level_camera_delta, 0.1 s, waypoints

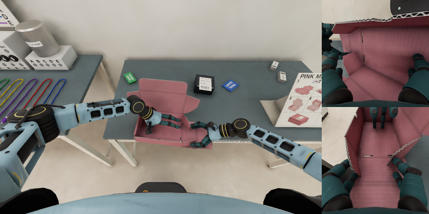R 169 630 265, -81 57 11, 12 -1 99, 88, tips 19 -58 128, 19 46 134, -19 51 132, -19 -50 132. L 18 609 300, 57 82 -7, -82 57 10, 112, tips 19 84 120, 19 -82 121, -19 -83 121, -19 84 120. Base. Head 0 55. Camera 1463, 0 82 58, 100 0 0

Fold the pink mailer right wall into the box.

R495500505500500500482t500517504i500498500m500495499r500505499 L502513497495500491499t498502499i500499499m500500500r500507496 B500500500 E501500
